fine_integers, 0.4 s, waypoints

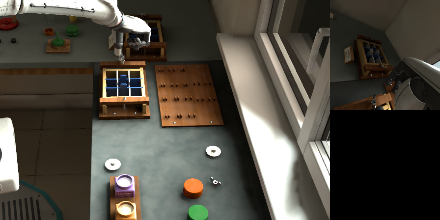R 625 234 101, 5 1 -100, 81 59 5, 38, tips 21 25 168, 21 108 169, 9 62 105, -14 57 94, -31 56 84. Base. Camera 273 -1226 1131, 25 72 -65, 96 -28 5
62503,23377,10071,14130,27655,519,3849,2125,2521,16763,2143,10838,16877,922,6163,10519,-1403,5705,9413,-3075,5558,8429,0,0,0

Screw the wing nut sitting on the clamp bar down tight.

62701,24767,10236,7089,30376,1339,3858,2073,2466,16708,2138,10897,16928,924,6164,10531,-1411,5709,9413,-3047,5550,8430,17,1,0
